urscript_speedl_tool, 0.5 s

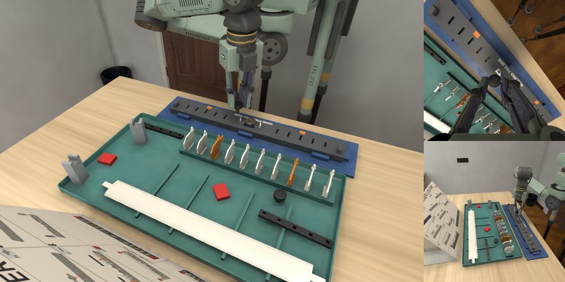R 57 368 563, -1 100 0, 93 1 36, 24. Base. Camera 468, -2 67 74, 100 2 0

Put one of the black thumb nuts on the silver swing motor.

speedl(in_tool([0.001, 0.017, 0.032, 0.01, 0.00, -0.13]), a=5)
rq_move(214)
set_base([0.000, 0.000, 0.000])
